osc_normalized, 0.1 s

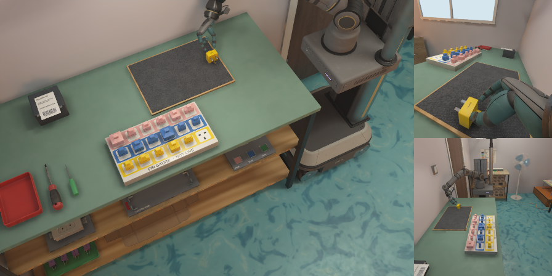R 558 -226 68, -1 62 -79, 100 1 0, 16, tips 13 19 104, 13 60 106, 6 36 62. Base. Camera 1079 935 1415, -20 -48 -85, -90 43 -3

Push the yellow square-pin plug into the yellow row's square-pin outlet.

[0.000, 0.001, -0.039, 0.000, 0.000, 0.000, 0.60, 0.000, 0.000, 0.000, 0.000, 0.000, 0.000, 0.000, 0.000, 0.000, 0.000, 0.000, 0.000]
